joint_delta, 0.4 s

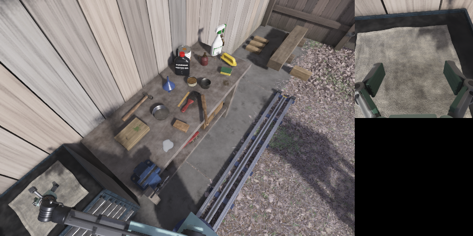R joints -27 99 113 116 -27 -50 -145, 845 310 1140, 82 3 -57, 1 -100 -4, 96. Torso joints 667. Base. Camera 114 -36 2174, 37 -40 -84, -78 -63 -4

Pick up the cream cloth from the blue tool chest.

R470480504504476547495500
